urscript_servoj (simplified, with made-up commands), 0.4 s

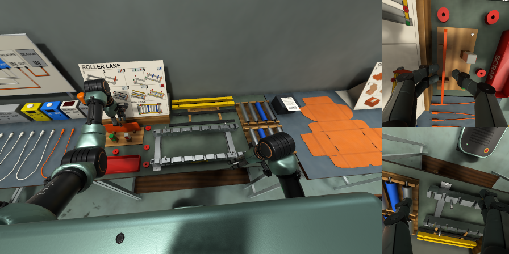R joints -19 19 140 17 -107 -93, 333 -270 130, 21 0 -98, -30 95 -6, 126, tips 0 -75 146, 12 74 147, -12 74 147. L joints 40 12 61 9 -101 -5, 608 341 107, 0 0 -100, -100 -1 0, 24, tips 0 21 146, 12 -20 146, -12 -20 146. Torso joints 891. Base. Camera 124 -6 731, 55 -5 -83, -8 -100 0
right: servoj([-0.3285, 0.3280, 2.4403, 0.2916, -1.8663, -1.6225])
right: rq_move(0)
right: set_thumb([0.000, -0.075, 0.146])
right: set_index([0.012, 0.074, 0.147])
right: set_middle([-0.012, 0.074, 0.147])
left: servoj([0.6905, 0.2098, 1.0729, 0.1638, -1.7707, -0.0929])
left: rq_move(207)
left: set_thumb([0.000, 0.021, 0.146])
left: set_index([0.012, -0.020, 0.146])
left: set_middle([-0.012, -0.020, 0.146])
set_torso([0.891])
set_base([0.000, 0.000, 0.0000])

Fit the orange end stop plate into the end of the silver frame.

left: servoj([0.6967, 0.2092, 1.0618, 0.1620, -1.7652, -0.0931])
left: rq_move(206)
left: set_index([0.012, -0.020, 0.147])
left: set_middle([-0.012, -0.020, 0.147])
set_base([0.000, 0.000, -0.0001])
